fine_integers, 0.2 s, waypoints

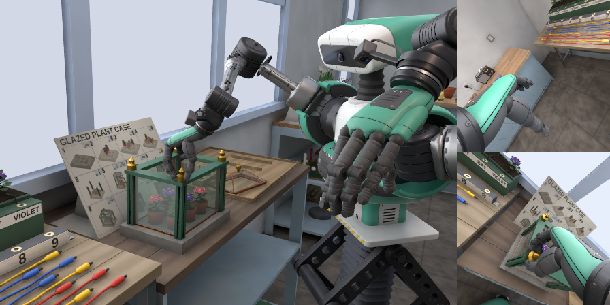R 483 -74 212, -1 -1 -100, 78 -62 0, 23, tips 16 27 124, 24 62 125, 6 67 126, -10 43 56, -22 42 51. L 299 486 372, 0 0 -100, -91 -42 0, 96, tips 15 12 123, 21 -106 124, 4 -106 125, -13 -107 122, -28 -104 102. Base. Camera 562 937 550, -19 -95 -26, -98 18 5
48282,-7403,21181,28257,13628,-169,2307,1574,2680,12404,2388,6248,12491,648,6727,12597,-974,4284,5592,-2167,4167,5083,29950,48557,37170,-26441,16934,95,9600,1507,1201,12308,2108,-10567,12423,400,-10620,12530,-1253,-10690,12154,-2813,-10437,10222,0,0,0

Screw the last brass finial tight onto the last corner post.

48304,-7523,21206,23779,20563,-122,3345,1474,2116,12403,2385,6844,12488,647,7099,12548,-972,4122,6001,-2169,4007,5391,29943,48476,37225,-26432,16930,76,9600,1507,1201,12308,2108,-10567,12423,400,-10620,12530,-1253,-10690,12154,-2813,-10437,10222,-29,-46,0
